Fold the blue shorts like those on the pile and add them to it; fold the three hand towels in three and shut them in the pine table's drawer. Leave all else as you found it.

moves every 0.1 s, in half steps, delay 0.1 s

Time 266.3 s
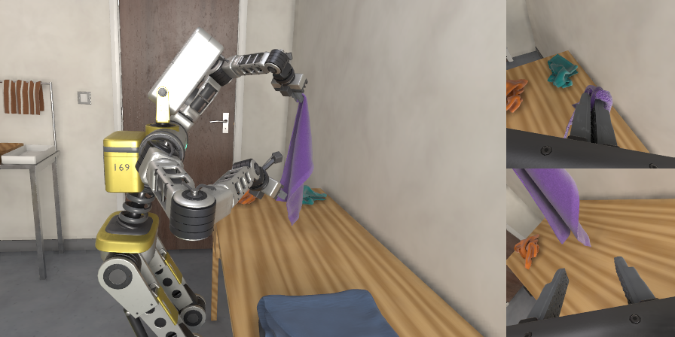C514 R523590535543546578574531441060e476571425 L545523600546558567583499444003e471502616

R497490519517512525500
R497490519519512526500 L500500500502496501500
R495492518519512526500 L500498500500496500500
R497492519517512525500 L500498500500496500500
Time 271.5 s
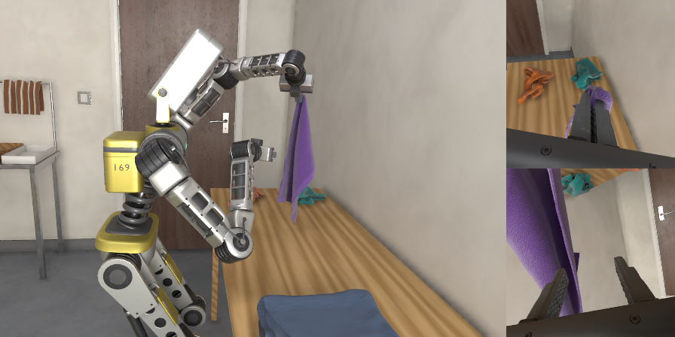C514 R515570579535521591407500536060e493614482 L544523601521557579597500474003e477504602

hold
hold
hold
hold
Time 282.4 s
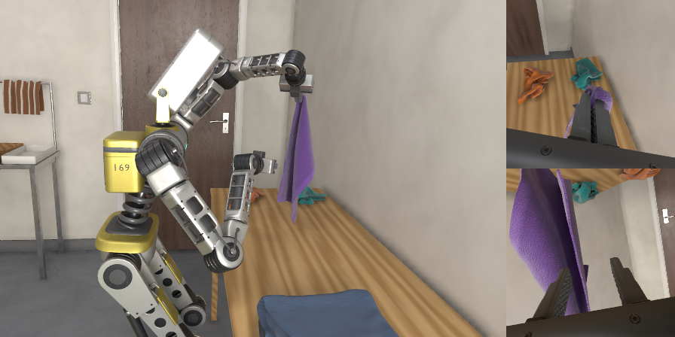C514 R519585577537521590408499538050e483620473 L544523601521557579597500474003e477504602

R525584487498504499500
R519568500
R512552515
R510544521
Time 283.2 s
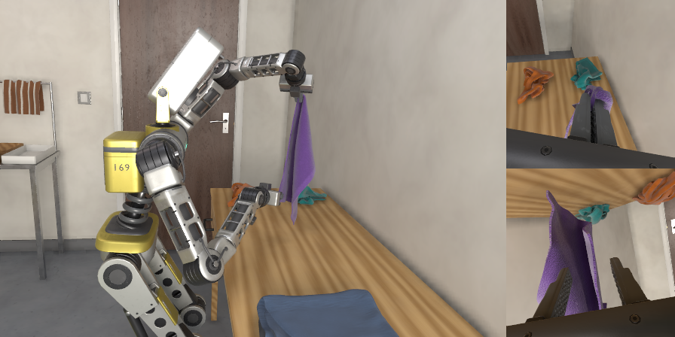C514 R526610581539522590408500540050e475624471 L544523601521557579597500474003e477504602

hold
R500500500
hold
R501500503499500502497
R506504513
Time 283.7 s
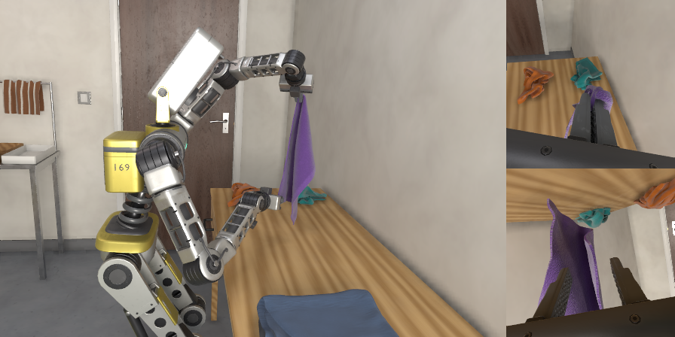C514 R526613582539522589408500540050e475625472 L544523601521557579597500474003e477504602

R512506526
R512508534
R513510532
R513510532
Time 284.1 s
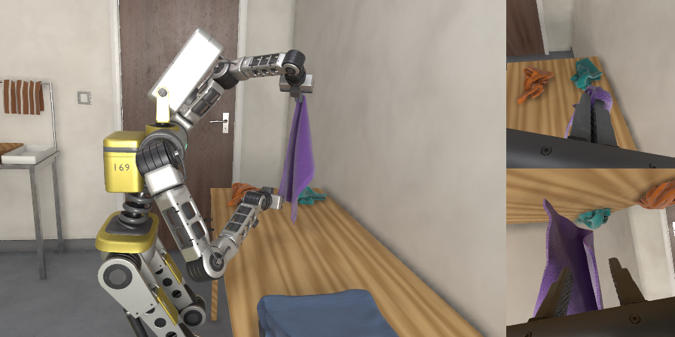C514 R528614588539523589408499540047e477625478 L544523601521557579597500474003e477504602

R513508532
R513508532
R513510532
R513510532
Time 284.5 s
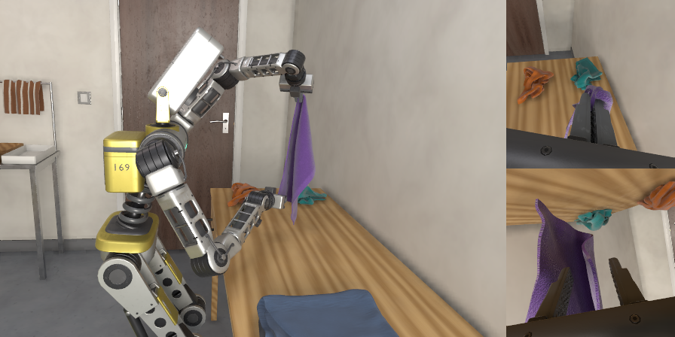C514 R531616595539523589408500540047e479625485 L544523601521557579597500474003e477504602

R511508531
R507504519
R503502507
hold
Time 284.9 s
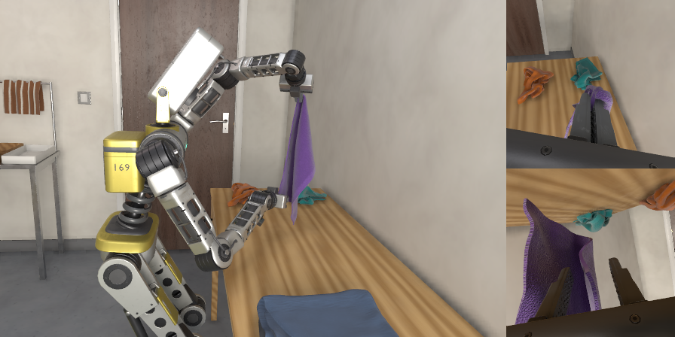C514 R533618600539523589408500540047e480624489 L544523601521557579597500474003e477504602

hold
R500500500500500500460
R500500500500500500460
R500500500500500500462
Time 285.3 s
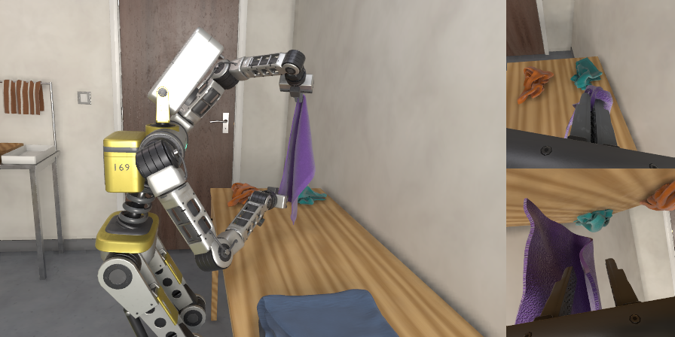C514 R533618600539523589408500540008e480624489 L544523601521557579597500474003e477504602

hold
hold
hold
hold
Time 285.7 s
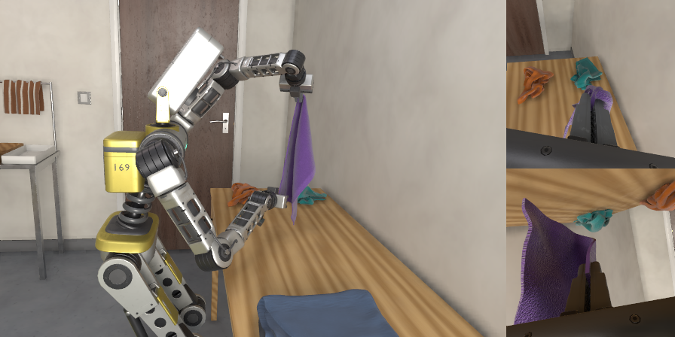C514 R533618600539523589408500540003e480624489 L544523601521557579597500474003e477504602

hold
hold
hold
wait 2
R507492478491496504500 L500508504492496502500
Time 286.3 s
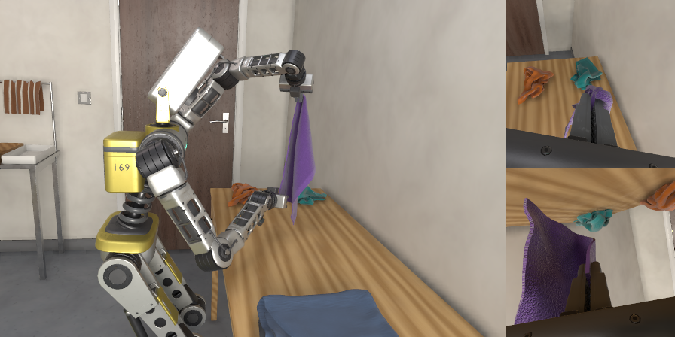C514 R533618600539523589408500540003e480624489 L544523601521557579597500474003e477504602

R512482458481492507500 L499516509482494503500
R517478451477490507500 L501522513476492504500
R516480453477490507500 L501522513478492505500
R515480450479490508500 L501520510478492505500
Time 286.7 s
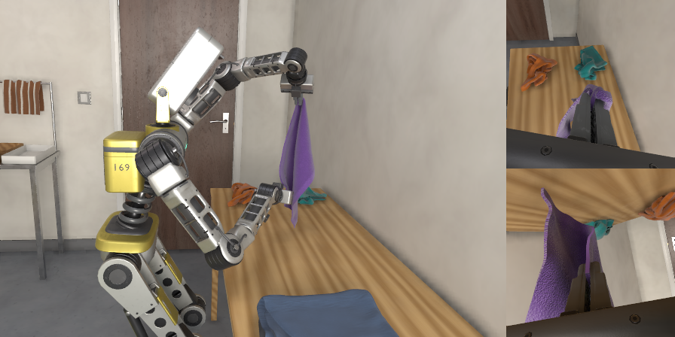C514 R536614590532538587406501534003e490617481 L544528604516569570598499479003e478506606

R515478450479490508500 L499520509478492505500e503506514
R515478450479490508500e542448467 L499520509476490504500e503506514
R515478450477490509500 L500518512476490504500e505508518
R515480450476490508500 L501518510478492505500e507510519
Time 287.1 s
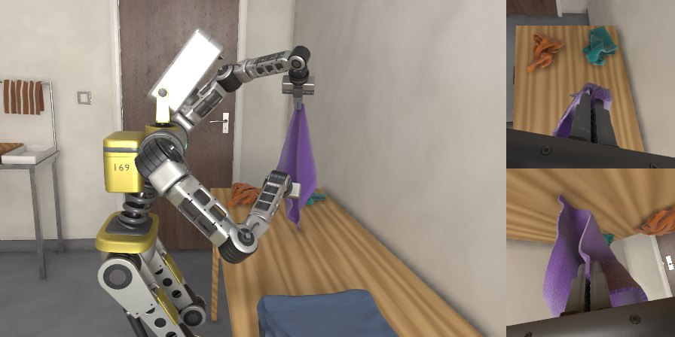C514 R540609579523553582404500527003e498606474 L544532606509581558599499486003e480507610

R516478449477490507500 L501520510478492505500e506510520
R517474447478490505500 L502526508475492503500e504512527
R520472446476490504500 L502532508473490502500
R523470446476488504500 L504536509473490502500
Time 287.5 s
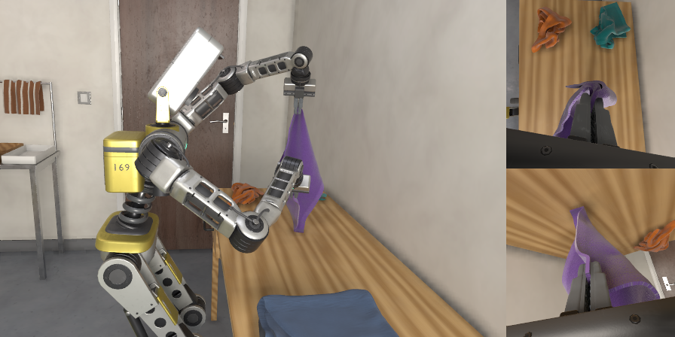C514 R543604568515568572402500520003e504596470 L544537607504590543600499492003e481510615

R524470444476488504500 L504536509471490501500
R522470443476488504500 L505534508471490501500
R521470445476488504500 L505534508473490502500
R521470445476488504500 L505532508473492502500
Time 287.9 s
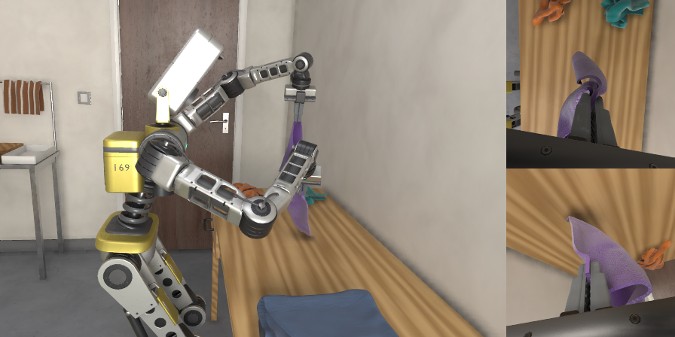C514 R548597556507580560401501511003e509585469 L545545609501597523600499499003e482514624

R522468443475490503500 L503532507471492501500
R522468443476490501500 L503532507472490499500
R521470445476488501500 L505534508474490500500
R519470451476490501500 L505534503472492499500
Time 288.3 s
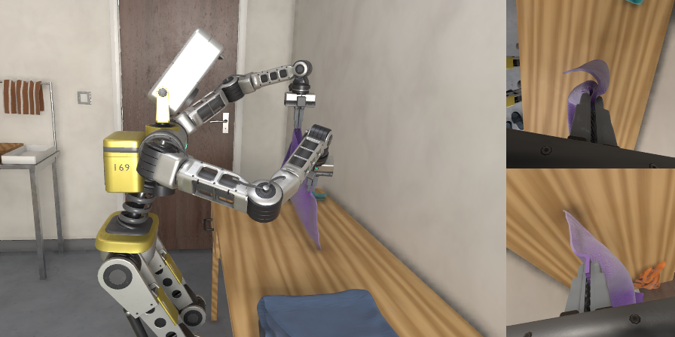C514 R553590543501589545400500503003e512575469 L546552611500600503600500506003e481520633

R520470458476490501500 L507536500472494499500e494522536
R517470461475490498500 L507536500473496497500
R517470461475490498500e506442509 L508534498475496498500
R520470461475492498500e503434507 L506534499475494498500
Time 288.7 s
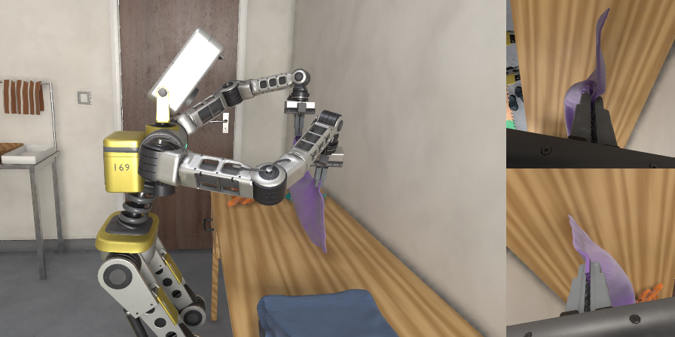C514 R557584535499596528400501495003e514563472 L548560611502598483600500509003e480525640

R520468461477492499500e501438510 L507534497473494497500
R517468461477490499500e499444513 L507534500474496496500
R517470461476490497500e497444512 L507534500473496497500
R520468461476490497500e495444516 L508534498473494497500
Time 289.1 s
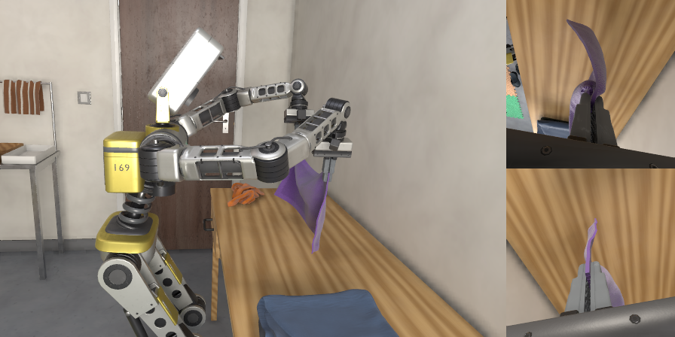C514 R562577526499599511401500489003e514550474 L549567611505593464599500513003e478532648

R519470462477490499500e493450519 L507532497476494497500
R510480478486494500500 L503520499485496498500
L502506501
R501500498 L501500498500500500500
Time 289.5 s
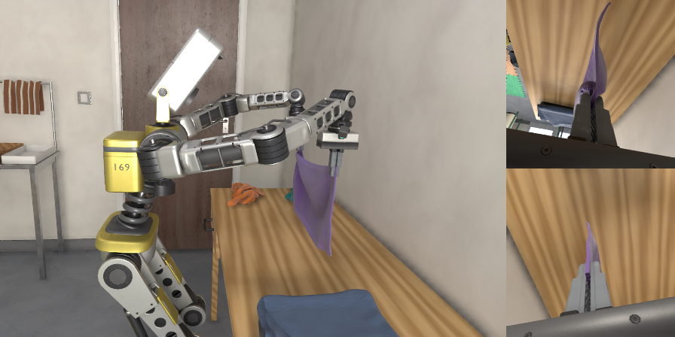C514 R564573521499600500401499485003e513543477 L550572610508588453599500515003e477537652

hold
hold
hold
hold
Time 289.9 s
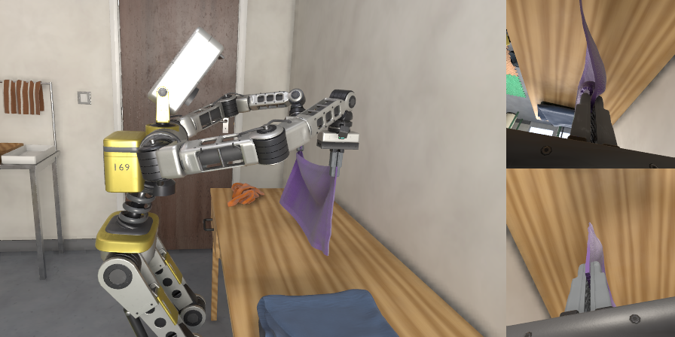C514 R564573521500600500401499485003e513544477 L550572610507588454599500515003e477537651

hold
hold
hold
hold
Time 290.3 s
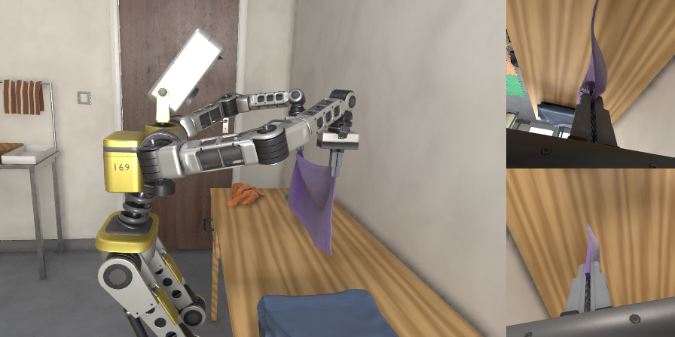C514 R564573521500600500401499485003e513544477 L550572610507588454599500515003e477536651

hold
hold
hold
hold
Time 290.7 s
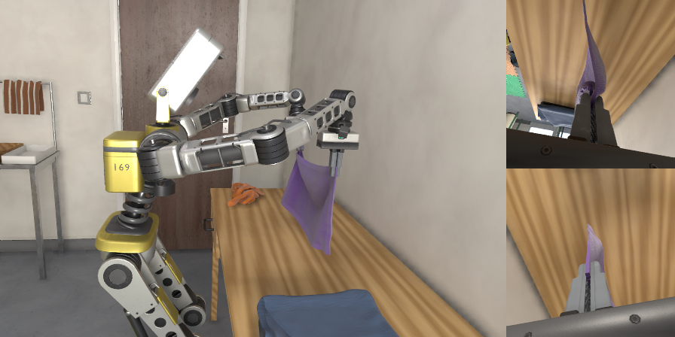C514 R564573521499600500401499485003e513544477 L550572610507588454599500515003e477536651

hold
hold
hold
hold
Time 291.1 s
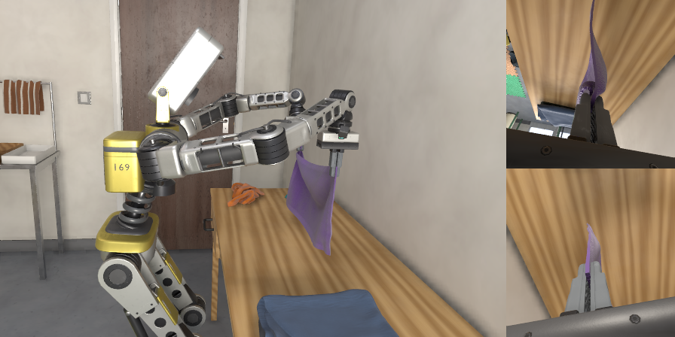C514 R564573521500600500401499485003e513544477 L550572610507588454599500515003e477536651

hold
hold
hold
hold
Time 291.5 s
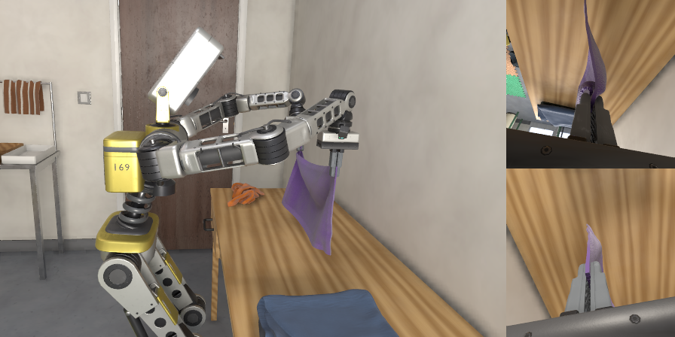C514 R564573521500600500401499485003e513544477 L550572610507588454599500515003e477536651

hold
hold
hold
hold
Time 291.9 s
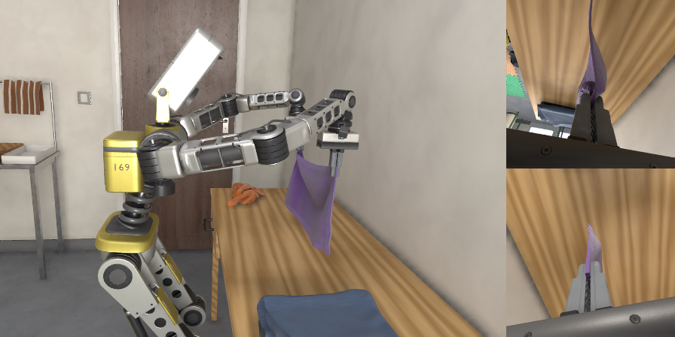C514 R564573521500600500401499485003e513544477 L550572610507588454599500515003e477536651

hold
hold
hold
hold
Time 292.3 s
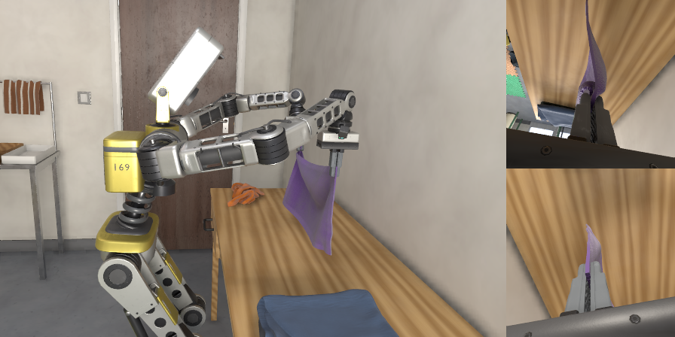C514 R564573521500600500401499485003e513544477 L550572610507588454599500515003e477536651

hold
hold
hold
hold
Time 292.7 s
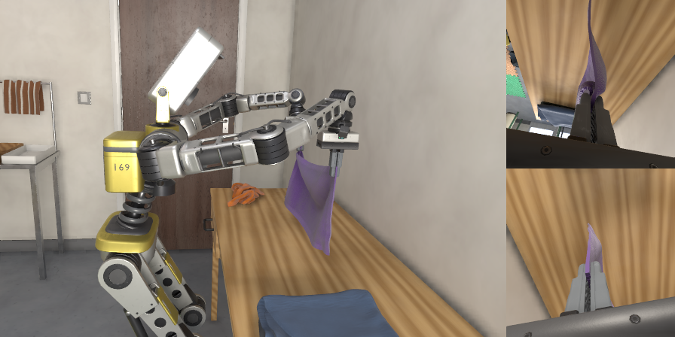C514 R564573521500600500401499485003e513544477 L550572610507588454599500515003e477536651

hold
hold
R503502499499498497500 L503502502
R521512501502498489500e500496496 L521510504501496491500
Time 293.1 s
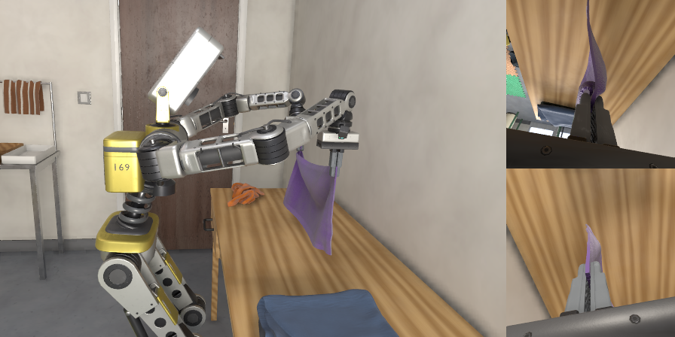C514 R564573521500600500401500484003e513544477 L550572610507588454599500515003e477537651

R540522504502500482500e497500493 L541522507502490485500
R549526505502500478500e496504491 L548528510503488481500
R549526505503500476500 L551526509504488479500
R549526505504500474500 L550526511504488479500
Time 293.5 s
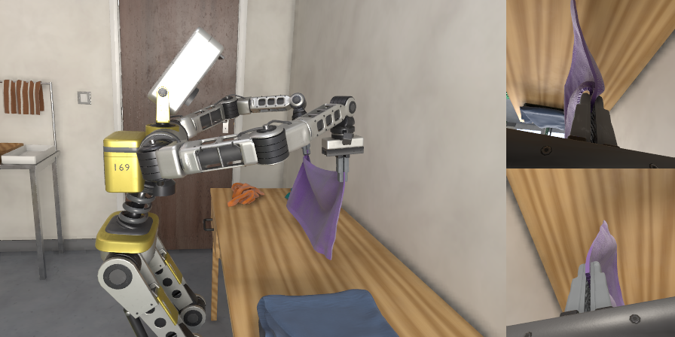C514 R574578522515599502402515485003e513544476 L560577612522587457597487522003e478539651

R546526506505500477500 L547526508503490481500
R527534503504500483500 L527534506501492484500
R506542499502500489500 L506540502500494488500
R496544500501500491500 L494544501502496494500
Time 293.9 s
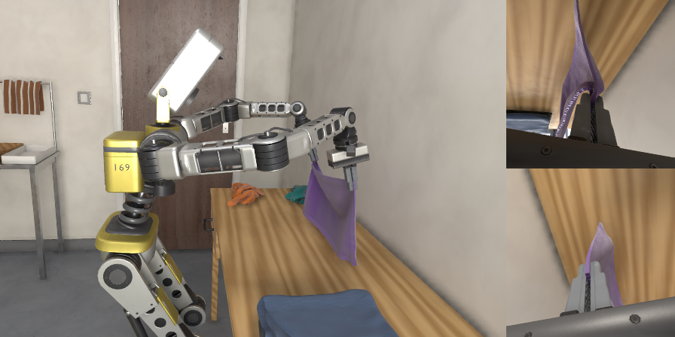C514 R580586523527596504405528485003e513549472 L566585613534585460593476527003e477543653

R493542500501500491500 L491544499502496494500e485508516
R481540497501500491500 L479540499502496494500
R467534493503500492500 L466534497501496491500
R461530494503500492500 L461528494501496491500
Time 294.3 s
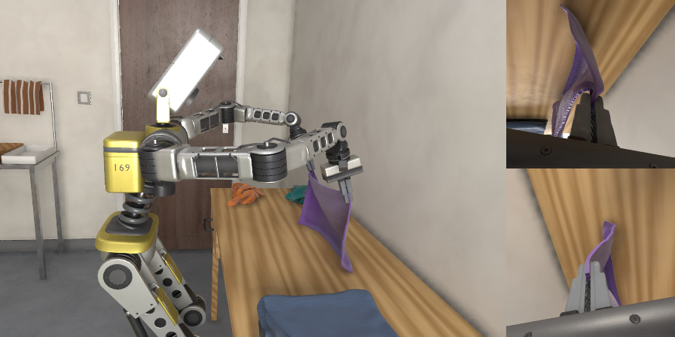C514 R576594522533594505407534485003e511554465 L562593613540583462591471530003e472545658

R461530494503500492500 L460530496502496494500
R461532494500500493500 L462530497502496494500
R461530494500500493500 L460532496500496493500
R461530494501500491500 L461530494500496493500
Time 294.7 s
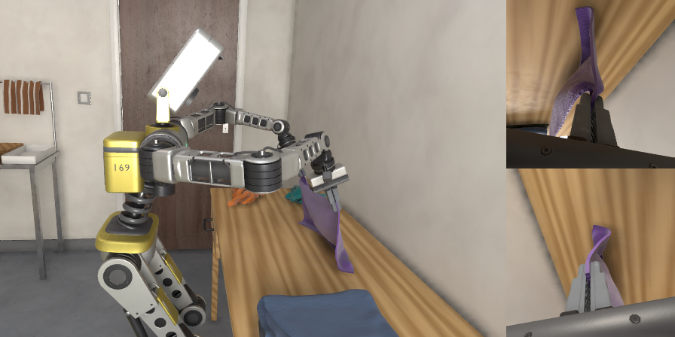C514 R567601521539592506409539486003e508557456 L553600612545581463588466532003e464547664

R461530494503500492500 L461530494502496494500
R461532494502500494500 L463530495502498494500
R464532494500500496500 L462532497500498496500e475508513
R465532495 L463534495e475506513
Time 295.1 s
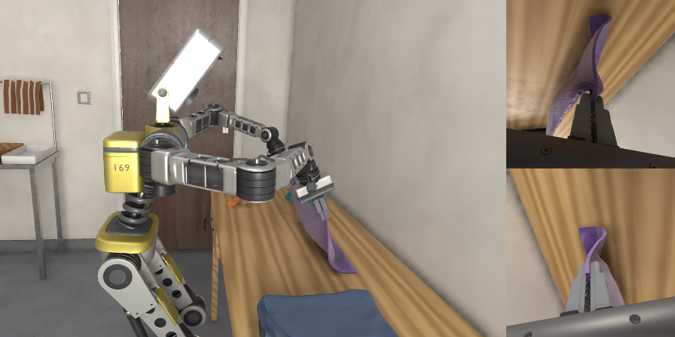C514 R559608519543590507411544486003e505561450 L545607611549580465586462534003e458549667

R464532494499500497500 L463532495502498497500e475510513
R463532495500500496500 L463532495500498496500e476512511
R463532495500500496500 L463532495
R464532494500500496500 L463532495499498497500
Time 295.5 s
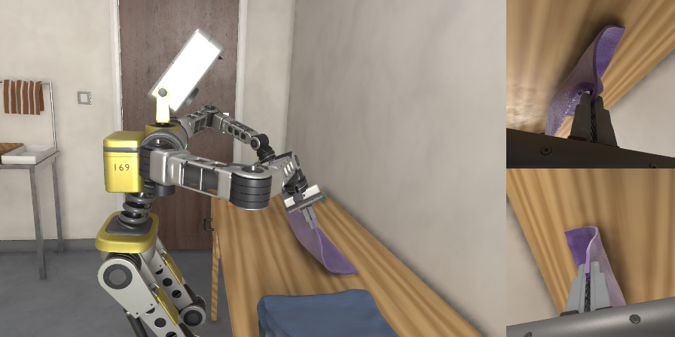C514 R551615518546589507412546486003e502564446 L537614609551579465585460534003e453551670

R464532494500500496500 L463532495502498497500e473528513
R463532495500500496500 L463532495502498497500
R463532495500500496500 L463532495500498496500
R464532494 L463532495500498496500e476526508
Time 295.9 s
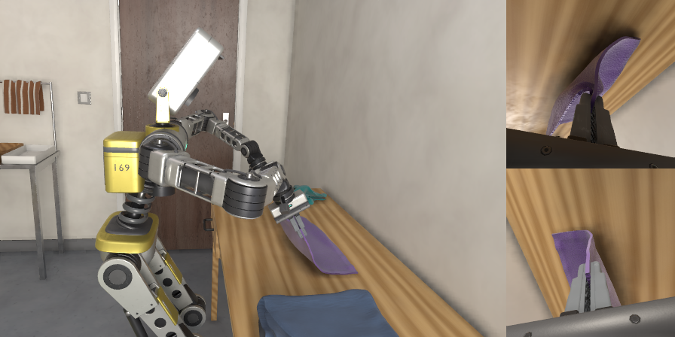C514 R543622517548587507414549486003e499567443 L529621608554577467583457535003e447556672

R464532494500500496500 L463532495500498496500e477526507
R465530495 L464530496e476522508
R465530495500500496500 L467528496500498496500
R472526496500500496500e493512496 L472524496e479526503
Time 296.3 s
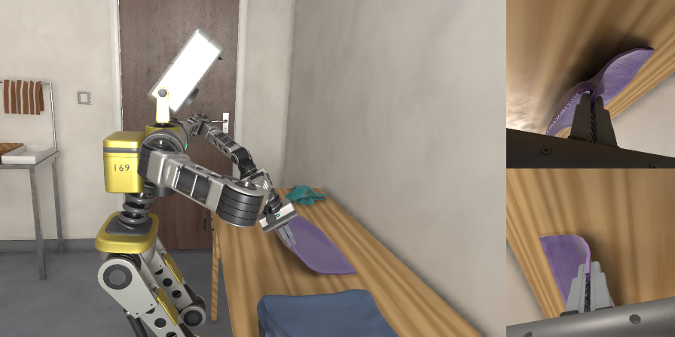C514 R535628516551586508415551487003e497571441 L521627607556576468582455536003e442561673

R476522497500500496500 L474522496499498497500e476532501
R478518498 L478522498499498497500e474538500
R479520496501500498500 L478520498500498496500e472536499
R479520496502500497500 L478518498e471538498
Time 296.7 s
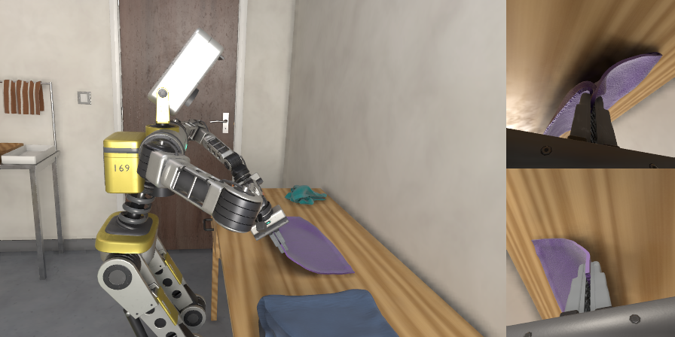C514 R530633515552585508416553487003e495573440 L516632606558575468580453537003e437569674

R479518496500500496500 L479518499501498498500e473534497
R479518496 L479520499501498498500e472530499
R479518496499500497500 L479520496500498496500e472530496
R476520497500500496500 L476520497500498496500e470528495
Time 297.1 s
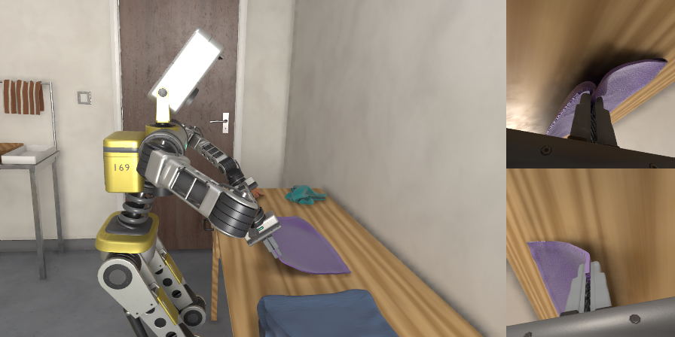C514 R525637514555583508418555487003e494576439 L511637606560574470579451538003e431576673

R475522498 L474522496500498496500e467530493
R472526496500500496500 L472526496e463532491
R472526496 L471526498501498498500e463528491
R473522494 L471524498e467520493
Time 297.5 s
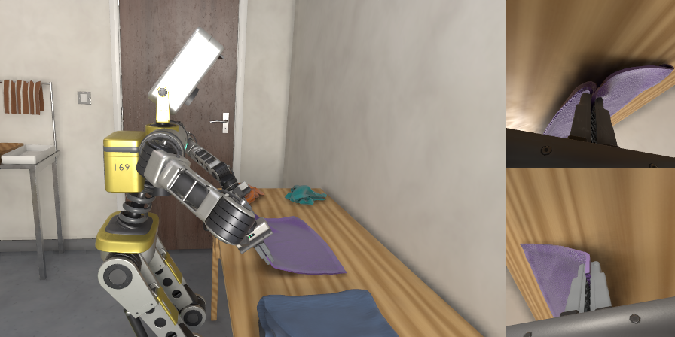C514 R519642513557582509419557487003e492580439 L505641605562573470577450538003e423582671

R475518498e505498503 L475518498e475512494
R481514500e526470514 L481514497e482508495
R484510511503498499500e555438540 L485512498e486508496
R483512508e578402571 L487510499e486508496
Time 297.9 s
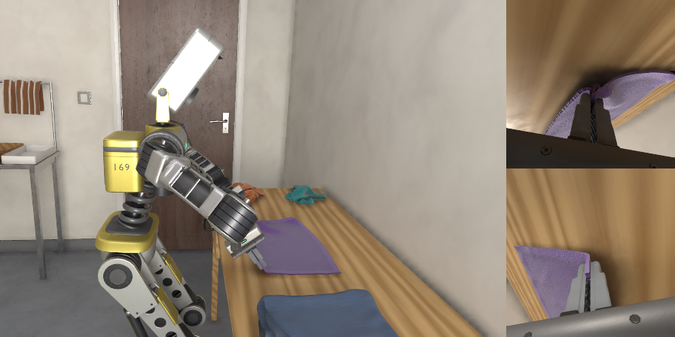C514 R515645514557582510419558487003e497574443 L501644604562573471577449538003e419584670

R492508490497502501500e565404570 L489508498
R501502484e530442535
hold
L500500500
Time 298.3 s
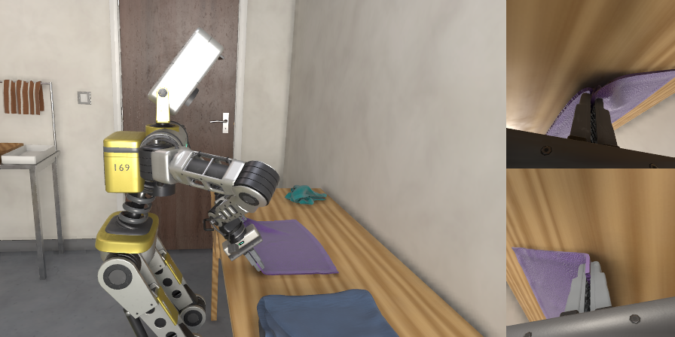C514 R514646512557582508419557487003e506561452 L499645604562573471577450538003e418584670

R500500500
hold
hold
R497498501501500503519 L499498502499500502519
R496496500500500504500e493502488 L496496502
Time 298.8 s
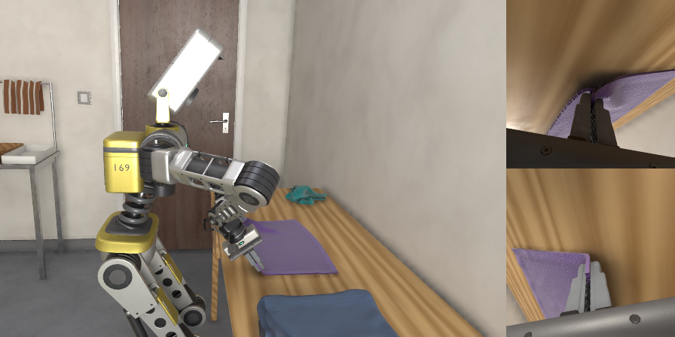C514 R514646512556583508418556487011e506561452 L499645604561573470578450538021e418584670

R496494500500500504500e488504481 L496496502499500502500e494494501
R495494497500500507508e487502480 L496496502500502504508e494496501
R497488498498496511500e483492475 L497488505502506511500e507484507
R498482496496494517500e479486470 L496480507505512515500e517472511
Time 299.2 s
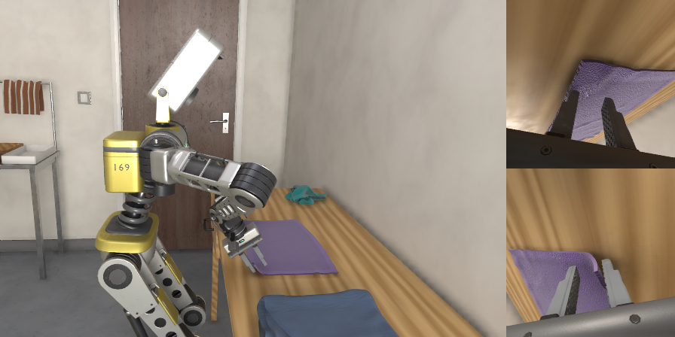C514 R513645512551586508415552486030e503561447 L498644605558576469580454537030e418582671

R498476496495492518500e477484469 L495476508508516514500e511482505
R498476496496492517500e476486471 L495478508509516515500e520472510
R498476496498492518500e478488474 L493478507508514517500e521478508
R498476496497490519515e481488478 L496476510508516517515e518486505
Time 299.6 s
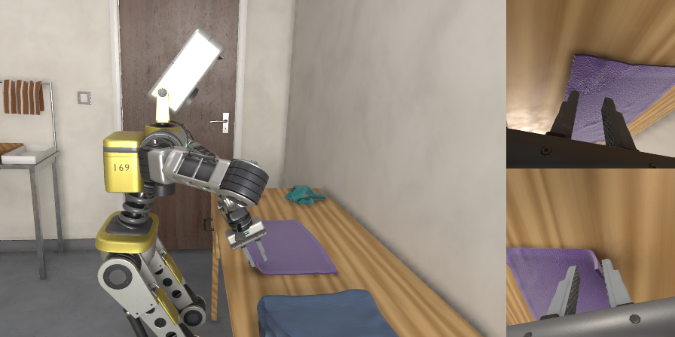C514 R512639511538592509410539480030e498558441 L497639607545584468589462525030e422576673

R504476498495484516500e485482486 L502478508510522514500e517506499
R513478499494478510500 L511478509512526510500
R517478499494474510500 L515480507512528510500
R516478501494474510500 L515480507512530510500
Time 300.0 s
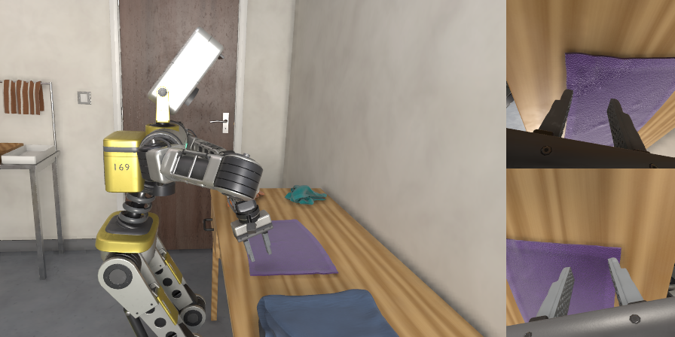C514 R514634511528596510411529465045e496553439 L499634609531590469595469505045e426580672

R518478502494472510500 L516480508513530509500
R518478502494472510500 L515480510513530509500
R516478501494472510500 L513478509513530509500
R516478501494474510500 L513478509513530509500
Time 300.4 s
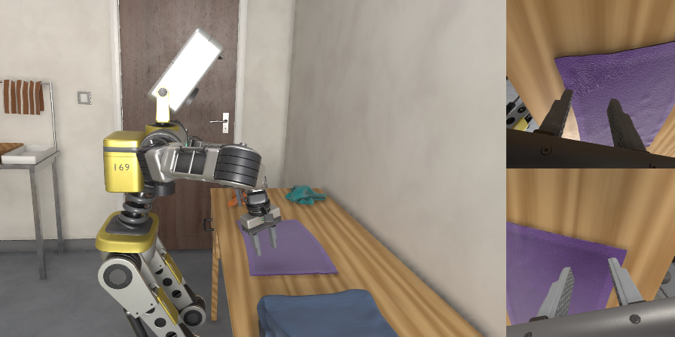C514 R518629511518598510418521446045e495549440 L502629611518594472595476480045e435587669

R517478499494474510500 L515480510513530509500
R517478499494472510500 L517480511515530510500
R515478498494472510500 L515478510515530510500
R517478499495472508500 L515478510513530509500
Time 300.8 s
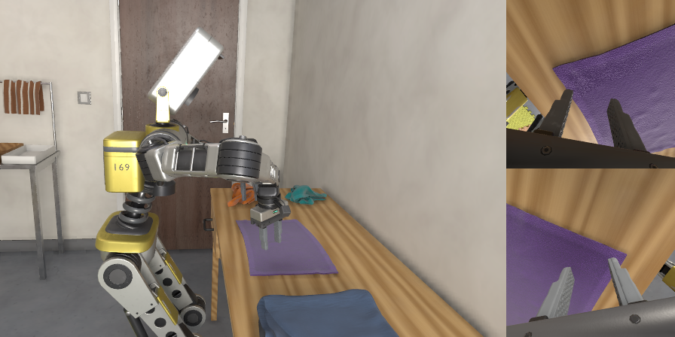C514 R521625511509599508430512430045e496546441 L505625613506598479589486457045e447591666

R518488502494470506500e509488513 L516488508511530505500
R518498505496468502500e511492516 L520500506507532500500
R520504506497468501500 L521504504507532497500e523494493
R520504506497468501500 L522504502507532497500e523484498
